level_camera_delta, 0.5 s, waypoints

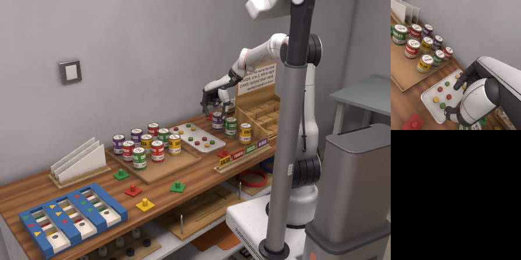R 84 650 1496, 0 100 0, -86 0 50, 30, tips 22 31 177, 22 102 178, 9 62 106, -14 57 94, -30 55 85. Base. Camera 820, 0 44 90, 100 0 0

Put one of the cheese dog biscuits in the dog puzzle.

R469609513502446502496t499502500i499498500m500500500r500500500l500500500 B500500500
